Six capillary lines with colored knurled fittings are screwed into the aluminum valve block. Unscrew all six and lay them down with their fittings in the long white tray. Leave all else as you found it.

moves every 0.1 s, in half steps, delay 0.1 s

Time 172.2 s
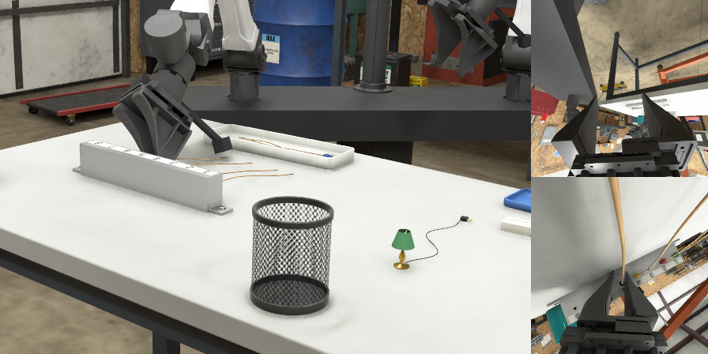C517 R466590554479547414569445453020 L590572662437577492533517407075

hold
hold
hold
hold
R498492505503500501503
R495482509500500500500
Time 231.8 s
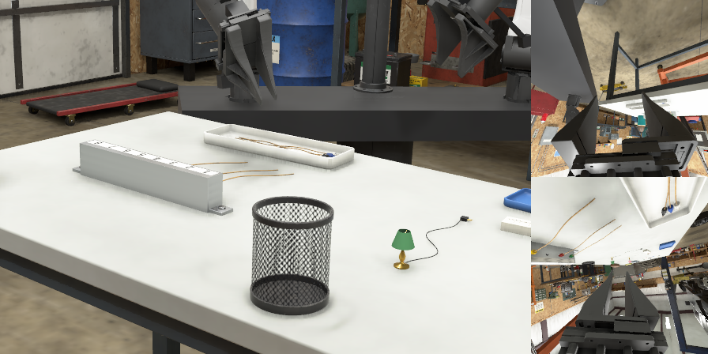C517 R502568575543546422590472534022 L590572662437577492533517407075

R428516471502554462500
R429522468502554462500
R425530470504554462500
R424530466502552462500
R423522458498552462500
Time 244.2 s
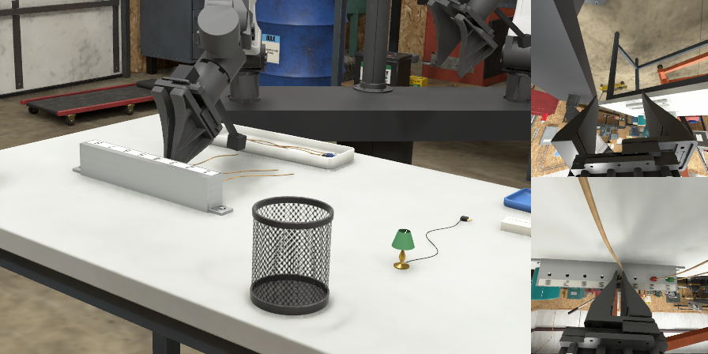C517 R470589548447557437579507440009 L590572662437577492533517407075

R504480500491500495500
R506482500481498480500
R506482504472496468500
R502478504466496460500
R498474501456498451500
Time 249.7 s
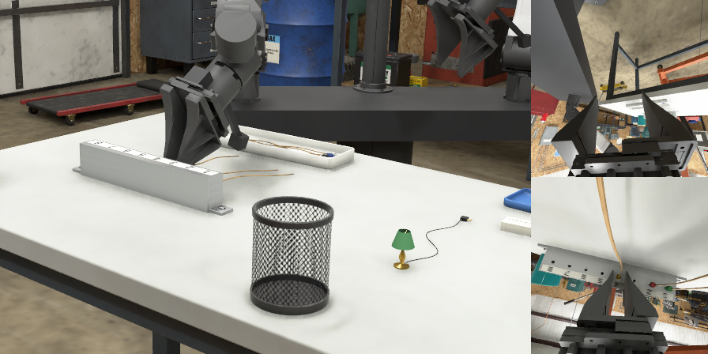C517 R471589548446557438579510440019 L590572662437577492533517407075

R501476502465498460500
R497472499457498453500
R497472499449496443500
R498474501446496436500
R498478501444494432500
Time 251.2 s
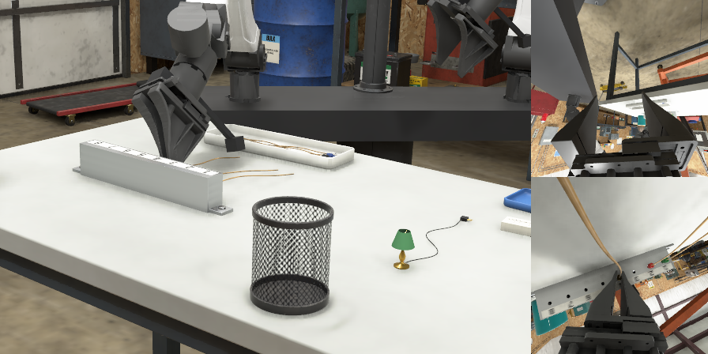C517 R471589548463555425579476443008 L590572662437577492533517407075

R497502499542504556512
R504492498513502521500
R504482498493500494500
R506482498481498480500
R505482502472496468500
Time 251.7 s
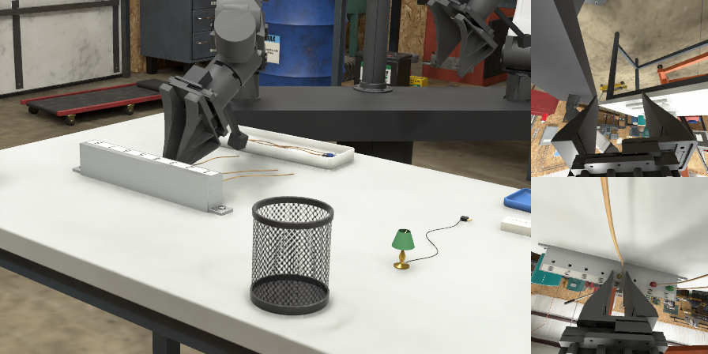C517 R470589548446556438579510440020 L590572662437577492533517407075

R502478504465498460500
R498472501456498451500
R497470499451498442500
R497474499447496437500
R500478500445494434500
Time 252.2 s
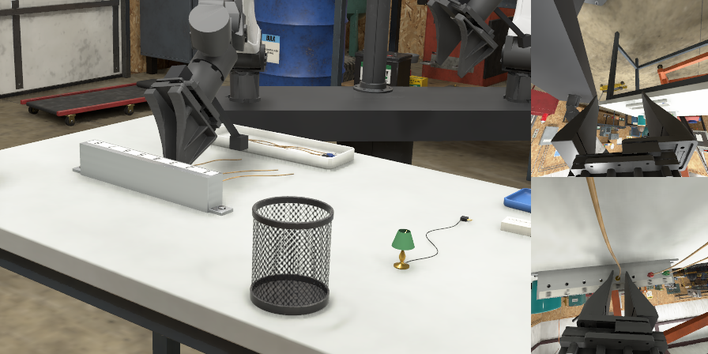C517 R471588549466554423577468444020 L590572662437577492533517407075

R500486500445494434500
R502502504455496443500
R500510504468498457500
R498490496486500486500
R498478490506502515480
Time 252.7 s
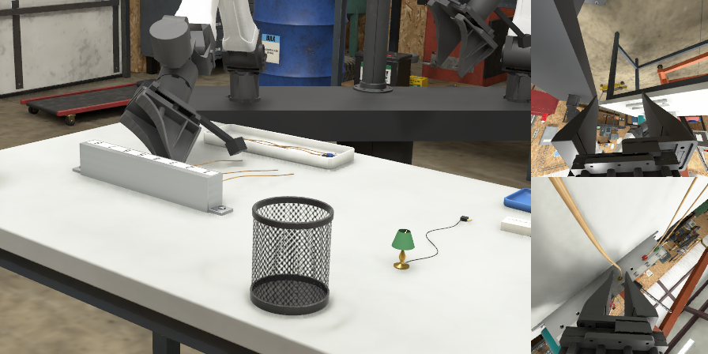C517 R472587549487536408557426464020 L590572662437577492533517407075

R493498492537504548500
R496514495560506575500
R498514496572506594500
R497510499574506597500
R498510501565506586500
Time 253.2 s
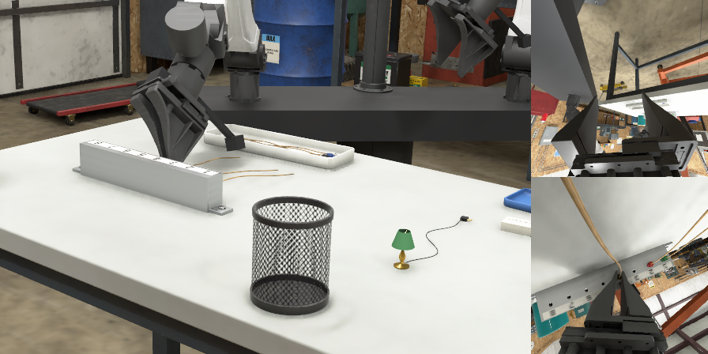C517 R471589548465554424578472444008 L590572662437577492533517407075

R500510504553504567500
R502510504534502540500
hold
R505508502508500510500
hold
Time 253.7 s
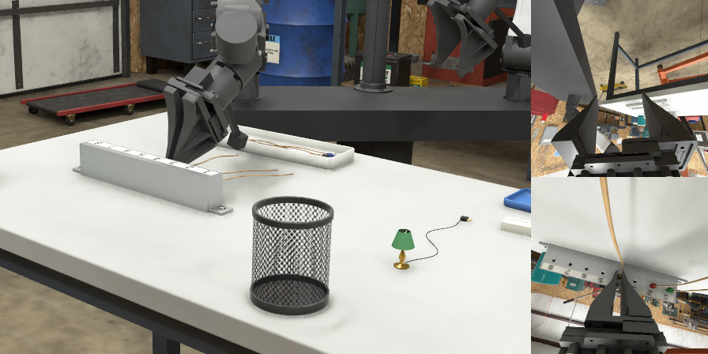C517 R471589548443557440579516441008 L590572662437577492533517407075

hold
hold
hold
hold
hold
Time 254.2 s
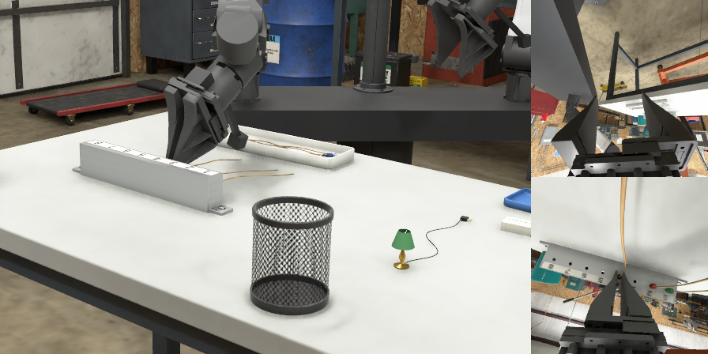C517 R471589548443556440579517441008 L590572662437577492533517407075

hold
hold
hold
hold
hold
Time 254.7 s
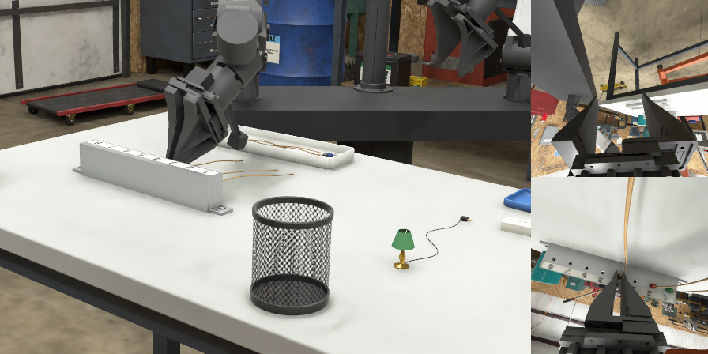C517 R471589548443556440579517441008 L590572662437577492533517407075

R502494499494500496512
R502480499485500484500
R503478501477500475500
R503476503471498466500
R498474501464498459500
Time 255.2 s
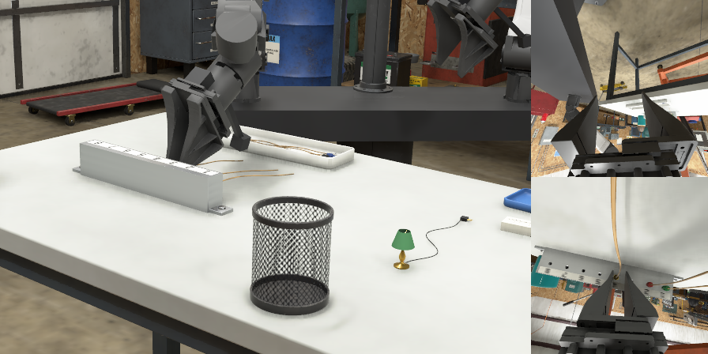C517 R472589549448557436580506440020 L590572662437577492533517407075

R496472500456498451500
R497474499449498443500
R499476498444496436500
R502480499443494433500
R501484502445494434500
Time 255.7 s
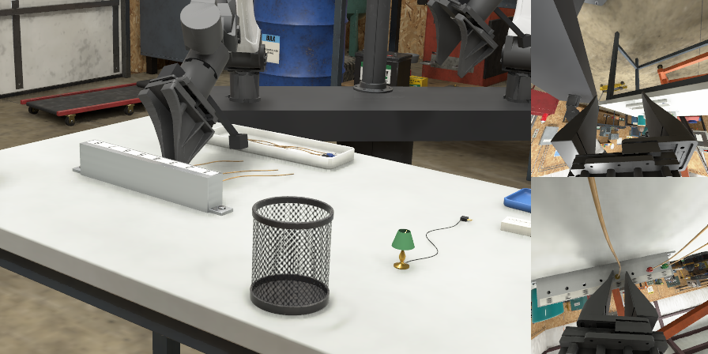C517 R471588548471550418574457448020 L590572662437577492533517407075

R500504504457496442500
R500514504469498456500
R498494494486500486500
R498482490506502519480
R495504493539504553500
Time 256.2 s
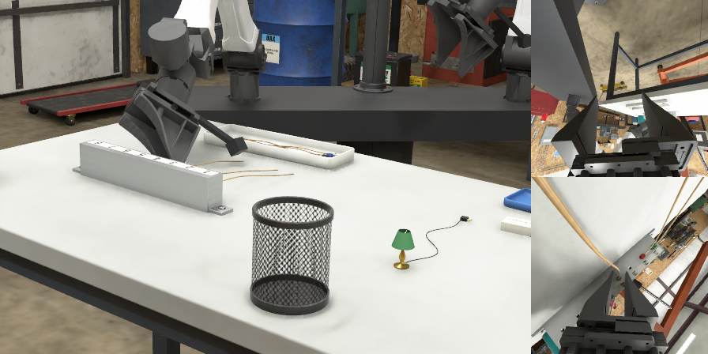C517 R472587548487536408557427463020 L590572662437577492533517407075

R497520497566506583500
R497514497582508603500
R497506497581508605500
R499504498564506584500
R502500499542504556512
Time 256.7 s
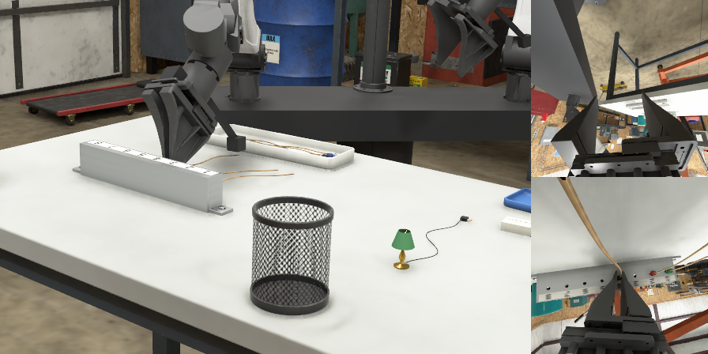C517 R471589548453557433580495440008 L590572662437577492533517407075

R504490498515500520500
R506478498493498494500
R506480500480498478500
R506480504472498468500
R500478504465498460500
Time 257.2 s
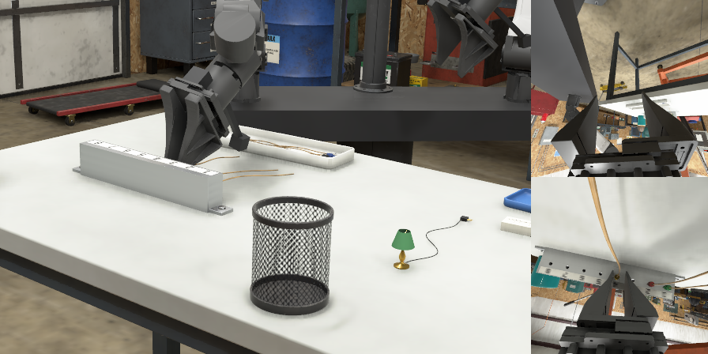C517 R471589548449557436580505440020 L590572662437577492533517407075

R496474502457498453500
R496472500449496443500
R497472499446496436500
R502476499444494432500
R504484498445494434500
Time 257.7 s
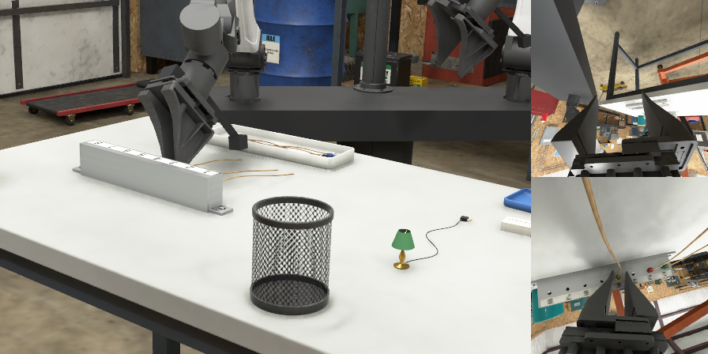C517 R471588549472550419574457448020 L590572662437577492533517407075

R503506503455496443500
R500516504469498456500
R495498493486500486500
R494484485508502519480
R490504491539506553500
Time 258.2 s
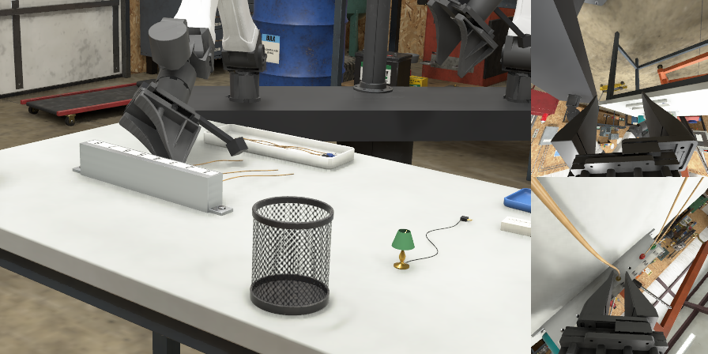C517 R472587548487536408557427464015 L590572662437577492533517407075

R493518494566506583500
R493514494579508604500
R493508494578508607500
R496504495562506585500
R498500496540504555512
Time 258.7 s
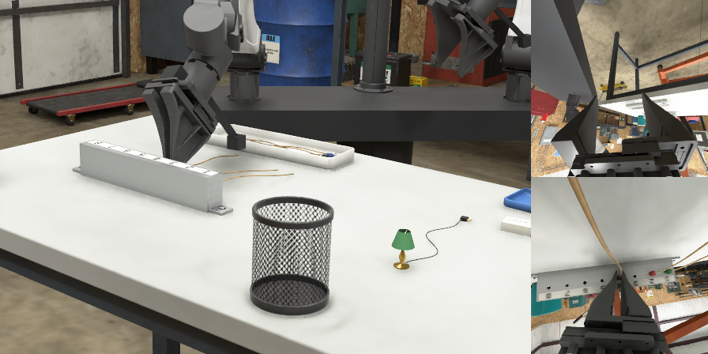C517 R471589549453557433580496440008 L590572662437577492533517407075

R505490496513502521500
R506480498491500495500
R506480500478498479500
R505480502472496468500
R502476504464498459500
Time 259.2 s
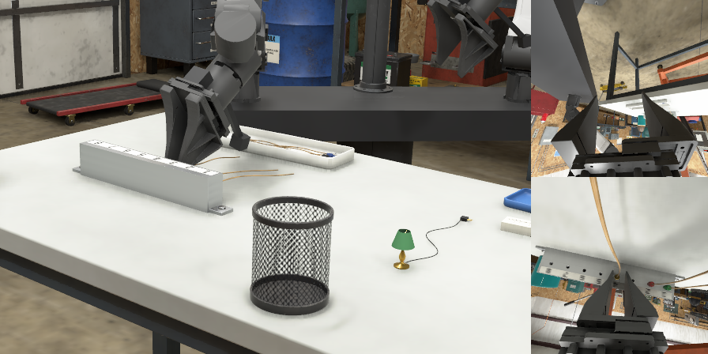C517 R471589549448557436580505440020 L590572662437577492533517407075

R496472500456498451500
R496472500449498443500
R497474499445496438500
R500478500443494434500
R503484501445494434500
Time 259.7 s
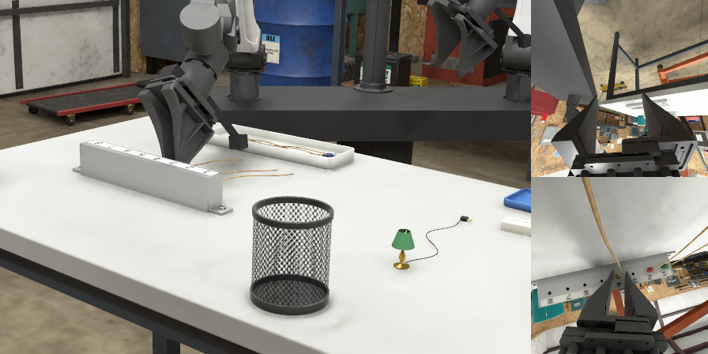C517 R471588549471550418574457448020 L590572662437577492533517407075

R502504504457496442500
R502516506469498456500
R499496498485500484500
R497482493504502516480
R490502497535504549500
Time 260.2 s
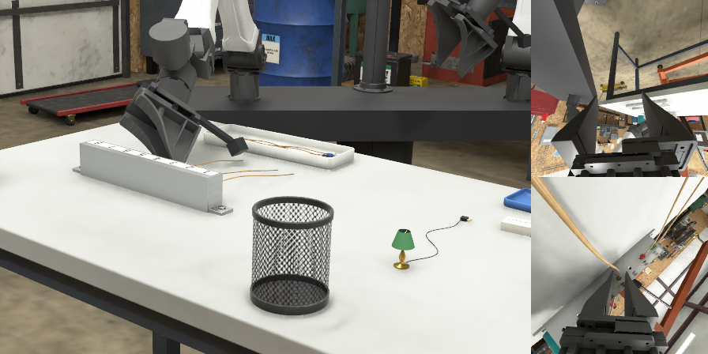C517 R472587549487536407557426464017 L590572662437577492533517407075

R492518497561506577500
R491518499577508594500
R491512499577508598500
R492510501567506585500
R494508502553504567500
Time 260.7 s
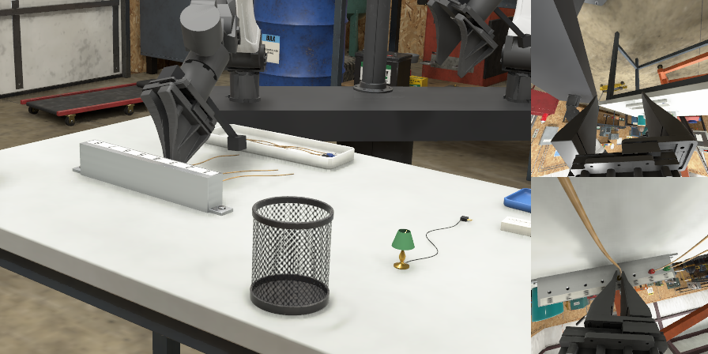C517 R471589549456557430580489441007 L590572662437577492533517407075

R500508500532502541500
R504506498
hold
R502506499503500503500
hold
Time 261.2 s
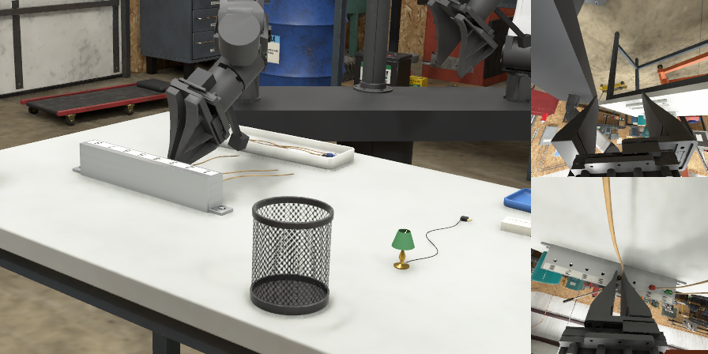C517 R471590549443556441579517441007 L590572662437577492533517407075

hold
hold
hold
hold
hold
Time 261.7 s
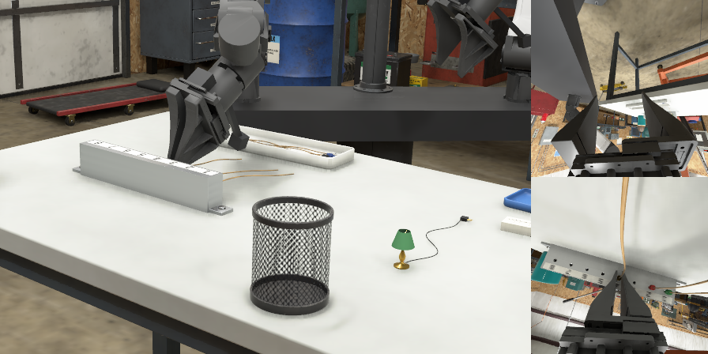C517 R471589549443556441579518441007 L590572662437577492533517407075

hold
hold
hold
hold
hold
